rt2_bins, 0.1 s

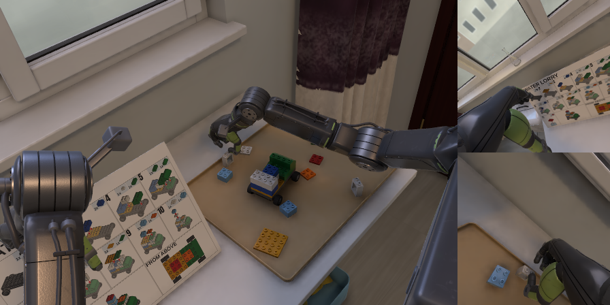R 647 -298 54, -1 0 -100, 99 -14 -1, 12, tips 17 28 106, 18 65 107, 6 43 74, -10 40 66, -21 39 59. L 533 249 366, 0 0 -100, -100 0 0, 96, tips 15 12 123, 21 -106 124, 4 -106 125, -13 -107 122, -28 -104 102. Base. Camera 116 385 835, 45 -59 -67, -84 -53 -9

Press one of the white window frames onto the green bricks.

0 128 128 123 128 128 126 224 128 128 128 128 129 128 128 128 128 128 128 128 128 128 128 128 128 128 128 128 128 0 128 128 128 128 128 128 128 128 128 128 128 128 128 128 128 128 128 128
